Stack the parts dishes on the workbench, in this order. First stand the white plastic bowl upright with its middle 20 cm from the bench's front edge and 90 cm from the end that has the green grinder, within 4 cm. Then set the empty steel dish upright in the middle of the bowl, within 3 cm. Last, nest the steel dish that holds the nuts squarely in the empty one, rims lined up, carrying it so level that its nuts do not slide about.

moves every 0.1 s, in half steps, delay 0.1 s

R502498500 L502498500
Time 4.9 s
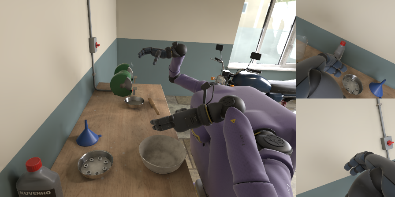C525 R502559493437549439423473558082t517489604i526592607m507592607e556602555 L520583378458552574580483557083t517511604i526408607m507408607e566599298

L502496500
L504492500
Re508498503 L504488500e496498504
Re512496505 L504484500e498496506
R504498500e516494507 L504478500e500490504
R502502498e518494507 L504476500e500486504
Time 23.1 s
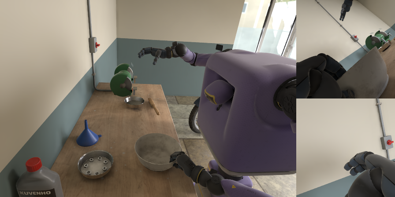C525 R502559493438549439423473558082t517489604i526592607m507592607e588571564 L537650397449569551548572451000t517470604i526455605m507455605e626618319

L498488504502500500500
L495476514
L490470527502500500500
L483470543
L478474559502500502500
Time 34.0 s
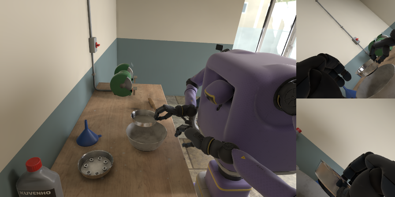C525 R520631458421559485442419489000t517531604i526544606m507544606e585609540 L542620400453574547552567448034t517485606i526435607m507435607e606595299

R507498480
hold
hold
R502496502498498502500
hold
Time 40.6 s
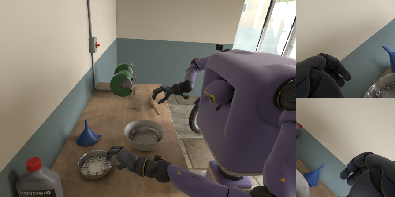C525 R520615483435574483428433481033t517515605i526564606m507564606e593580563 L475633378433570526565572475034t517485606i526435607m507435607e583610323

L490546533500500502500
L487550535
L487554535
L486548529
L486540523
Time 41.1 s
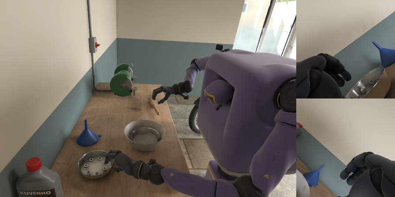C525 R520615483435574483428433481033t517515605i526564606m507564606e593581563 L472647387433569526564572475034t517485606i526435607m507435607e583619339

L485532515
L485526509
L487518507t500494500i500505500m500505500
L490514503
L494508502t500494500i500505500m500505500
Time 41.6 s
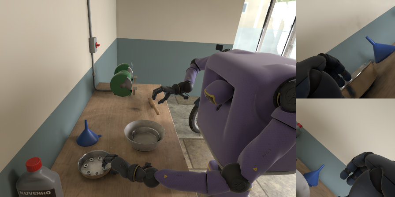C525 R520615483435574483428433481033t517515605i526564606m507564606e593581563 L467655391433569526564572475029t517482606i526438607m507438607e580621354

Lt500497499i500502499m500501499
Lt501487497i500509497m500505499
L502496498t500495499i500504499m500502500
Lt500496499
Lt500498500i500502500m500500501
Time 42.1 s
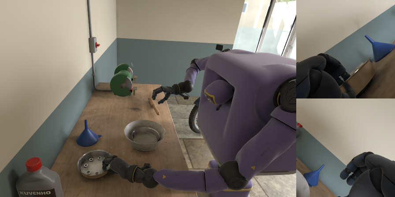C525 R520615483435574483428433481033t517515605i526564606m507564606e593581563 L467656391433569526564572475014t517474605i526444606m507444606e579621356

hold
Lt500497500i500503499m500501500
Lt500496499i500503499m500501500
Lm500501500
Lt500496499
Li500502499
Li500502500
hold
Lt500496500m500500501
hold
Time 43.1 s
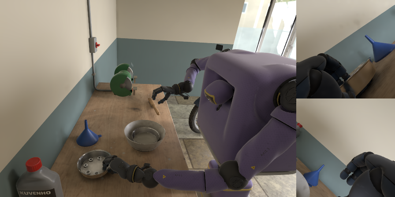C525 R520615483435574483428433481033t517515605i526564606m507564606e593581563 L467656391433569526564572475010t517473605i526447606m507447606e579621356

Li500502499
Lt501495499i500503499m500501500
Li500503499m500501500
Li500503499m500501500
Lm500501500
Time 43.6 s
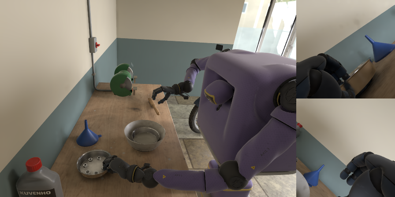C525 R520615483435574483428433481033t517515605i526564606m507564606e593581563 L467656391433569526564572475006t517470605i526449605m507449605e579621356

hold
Lt500497499i500502499
Lt500496499
hold
Lt500495498i500503499
Lt500494498m500501500
Lt501493498i500504499
Li500505499m500501500
Lt501492498i500505498m500502500
Lt501491497i500506497
Lt501489496i500507497m500503499
Lt501489496
Lt501488496i500508497m500503499
Lt501487495i500508496m500504498
Lt501486495i500509496
Lt502485494i500510495m500505498
Lt502484494
Li500511495m500506498
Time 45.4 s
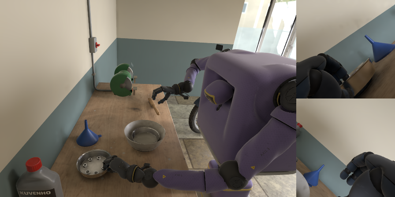C525 R520615483435574483428433481033t517515605i526564606m507564606e593581563 L467656391433569526564572475000t517467604i526452605m507452605e579621356

Lt502482493i500512494
hold
L502496496t502480492i500514493m500507497
hold
Lt502479490i500515492m500509496
Lt503478489i500516491
hold
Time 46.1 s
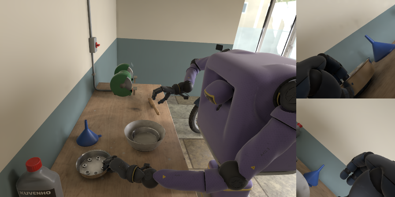C525 R520615483435574483428433481033t517515605i526564606m507564606e593581563 L467656391433569526564572475000t517466605i526452606m507452606e579621356

L502494498t503477488i500517490m500510495e501502510
L506484500504500506500e507506511
L512470503505500510500t503475488i500518490e516508507
L518454507507502515500t503475487i500519489m500511495e522512504
L523440514507504517500e526514498
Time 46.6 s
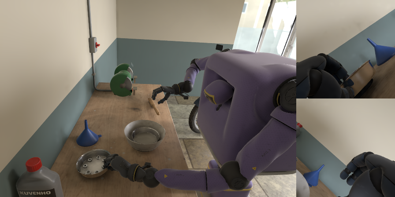C525 R520615483435574483428433481033t517515605i526564606m507564606e593580563 L468652392430566528561575476000t517466604i526452606m507452606e581622357

L532432522505508514500t503473486i500520488m500512494
L540432531503510510500
L547436540504512506500
L555442546504512504500
L562454553502514502500
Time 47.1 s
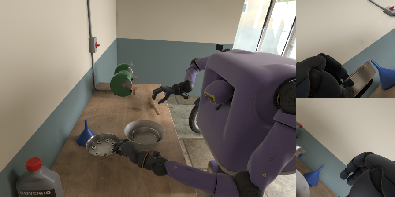C525 R520615483435574483428433481033t517515605i526564606m507564606e593580563 L477636400427559536553581474000t517466604i526452606m507452606e587624348

L566468555500516502500
L568480557502518502500
L568490559502518502500
L570496561500518502500
L570496561500516502500
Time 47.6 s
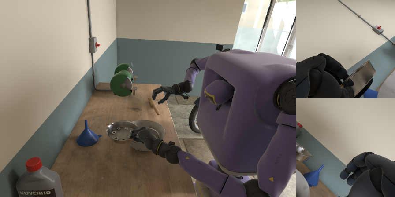C525 R520615483435574483428433481033t517515605i526564606m507564606e593580563 L495631416433559546548581467000t517466604i526452606m507452606e591623339

L566498557502516502500
L562500555502516502500
L557500548502514502500
L549500544502512502500
L540502533502510500500
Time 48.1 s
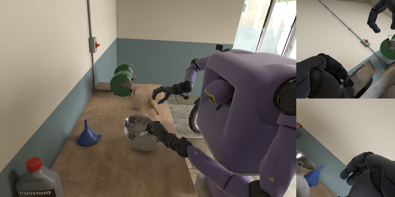C525 R520615483435574483428433481033t517515605i526564606m507564606e593580563 L512632431440558555543581461000t517466604i526452606m507452606e595625340

L530502524502508500500
L517500511
L508496503502502502500
hold
L502496498
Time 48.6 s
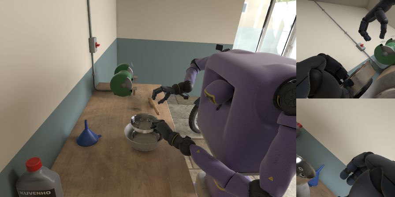C525 R520615483435574483428433481033t517515605i526564606m507564606e593580563 L517633435443558558541581459000t517466604i526452606m507452606e597626342

L502498498
L504506498
L506516498500500502500
L508524501
L506526500496500498500
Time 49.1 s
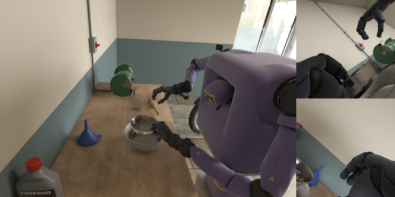C525 R520615483435574483428433481033t517515605i526564606m507564606e593580563 L517636435443558558541581459000t517466604i526452606m507452606e599627343

L504526500491500491500
L500518500487500489500e443472464
L498512502485500485500e421456458
L496508502483498481500e412444463
L496506504480498478500t502474487i500520487m500512493e415442478
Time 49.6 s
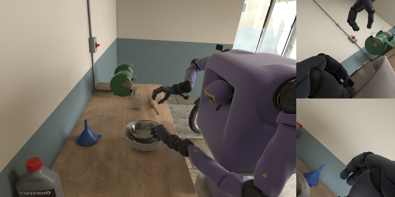C525 R520615483435574483428433481033t517515605i526564606m507564606e593581563 L517643436450570550550571450000t517466604i526452606m507452606e589622338

L498504504478500478500
L496504504478500478500
L496504504478500478500
L498504504478500476500
L498504502478500476500t503473486i500518489
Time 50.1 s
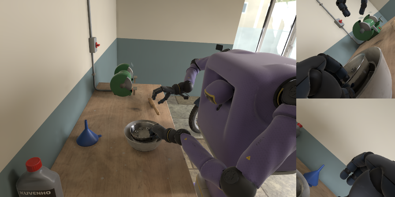C525 R520615483435574483428433481033t517515605i526564606m507564606e593581563 L516646437466588533562547438000t517467605i526454605m507454605e569607336

L498502502478500476500
L500502504478500478500
L500502502481500481500
L500504502485500483500t502478490i500512493m500506497
Lt500492497i500504498m500502499
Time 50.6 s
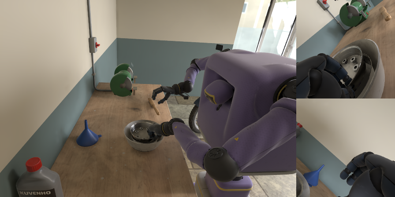C525 R520615483435574483428433481033t517515605i526564606m507564606e593581563 L516648437485598515569521431000t517468605i526455604m507455604e557595341

L498498500496500498500t500501500i500498501m500498501
Lt500503500i500496501m500496501
L500500500i500496500m500496500
Lt500502500
hold
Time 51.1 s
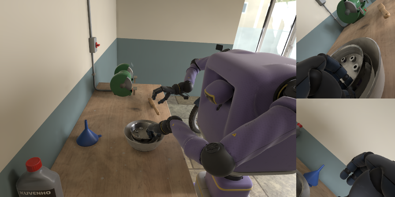C525 R520615483435574483428433481033t517515605i526564606m507564606e593580563 L516648437487598512569517430003t518470605i526451605m507451605e554592343

Lt500502500
hold
Lt499503500
L504492496502500500500
L509480493506500502500
L513466489508500505500
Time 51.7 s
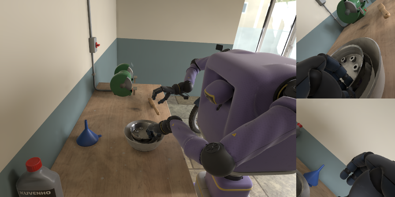C525 R520615483435574483428433481033t517515605i526564606m507564606e593580563 L516648437487598512569518430005t517471605i526451604m507451604e554592343

L515456485508500507500t500504500i500497501m500497501e504488470
L520452479509500511500t500511500i500486502m500486502e509488463
L522450474511500513500i500486502m500486502e519496455
L527452464515500515500i500489501m500489501
L530452452519500519500i500495500m500495500
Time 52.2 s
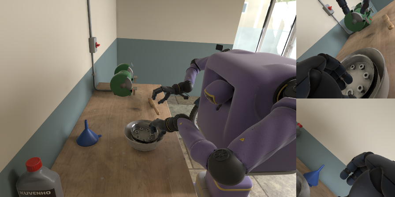C525 R520615483435574483428433481033t517515605i526564606m507564606e593580563 L520637433480596520568528432026t517481605i526441606m507441606e558591334

L534452444520500522500
L536452441522502522500
L536456441522502522500
L535456440522500524500
L530462448520500522500
